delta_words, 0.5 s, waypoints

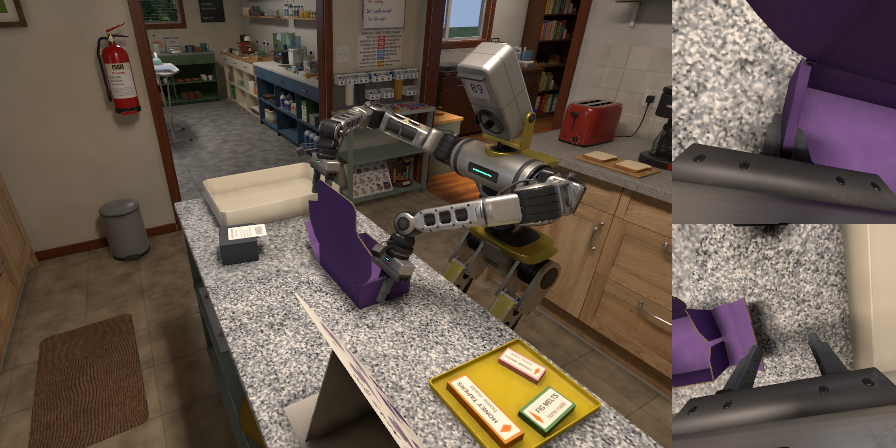R -57 538 1232, -18 98 -10, -47 0 88, 66. L 106 667 857, -35 92 -19, -47 0 88, 9. Base. Camera 1529, 0 47 88, 100 1 0

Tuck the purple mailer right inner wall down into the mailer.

R right 5 down 60 near 5 tipaway 0 L right 1 down 2 away 1 tipleft 1 close 9 B500500500
